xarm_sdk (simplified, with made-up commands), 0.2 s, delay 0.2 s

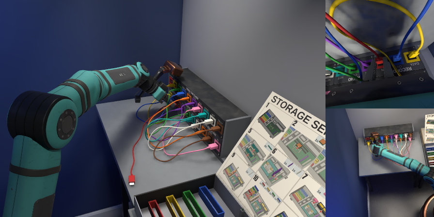R 980 -150 61, 43 -57 -70, 80 60 0, 19. Camera -97 -401 641, 85 23 -48, 27 -96 2
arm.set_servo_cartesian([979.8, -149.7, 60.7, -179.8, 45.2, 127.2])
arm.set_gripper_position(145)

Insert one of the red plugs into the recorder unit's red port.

arm.set_servo_cartesian([982.7, -151.5, 58.5, -179.7, 45.2, 127.3])
arm.set_gripper_position(0)
